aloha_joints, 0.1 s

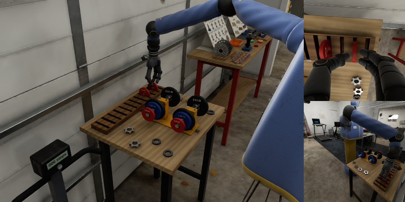R joints 102 21 -130 62 -63 25 -147, 990 -287 92, 0 0 -100, 18 -98 0, 25, tips 0 -24 177, 15 23 178, -15 23 178. Torso joints 736. Base. Camera -73 807 831, 61 -62 -50, -71 -70 1
[1.780, 0.361, -2.277, 1.078, -1.095, 0.445, -2.566, 0.16, 0.000, -0.024, 0.177, 0.015, 0.023, 0.178, -0.015, 0.023, 0.178, 0.736, 0.000, 0.000, 0.000]

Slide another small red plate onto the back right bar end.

[1.774, 0.361, -2.276, 1.077, -1.088, 0.439, -2.564, 0.10, 0.000, -0.020, 0.177, 0.015, 0.018, 0.178, -0.015, 0.018, 0.178, 0.736, 0.000, 0.000, 0.000]
